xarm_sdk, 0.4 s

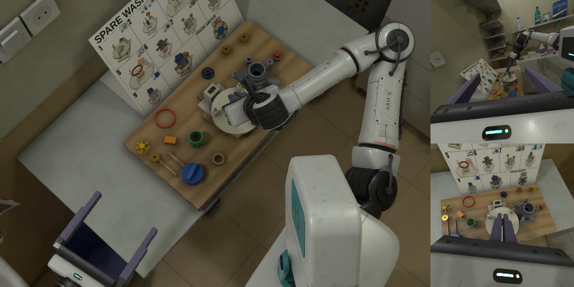R 436 -303 177, 52 -26 -81, -46 -89 -1, 5. L 432 107 329, 7 -100 -7, -99 -6 -10, 128. Camera 90 216 1493, 22 -28 -93, -81 -58 -2
right.set_servo_cartesian([436.2, -303.1, 176.8, -179.6, -35.5, -27.5])
right.set_gripper_position(31)
left.set_servo_cartesian([431.6, 107.3, 328.6, -126.2, -83.2, -140.1])
left.set_gripper_position(850)

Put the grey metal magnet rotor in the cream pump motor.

right.set_servo_cartesian([439.4, -313.8, 171.8, -180.1, -35.8, -27.1])
right.set_gripper_position(0)
left.set_servo_cartesian([431.9, 107.5, 328.4, -126.3, -83.3, -140.1])
